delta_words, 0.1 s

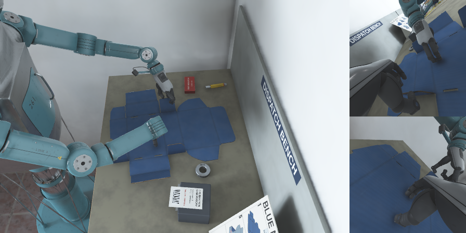R -117 1029 759, 1 100 0, -7 0 100, 56, tips 16 11 125, 21 81 125, 4 82 125. L -67 976 921, 10 99 -11, -62 15 77, 24, tips 17 -20 105, 16 -75 108, 6 -43 74. Base. Camera 1046, -3 76 65, 100 3 0

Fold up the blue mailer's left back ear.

R left 1 down 9 near 2 tipaway 0 close 3t500503500i500500501m500501501 L right 6 down 6 near 31 tipnear 1 tipright 1 close 1t501500500i500500500m500500501 B500500500
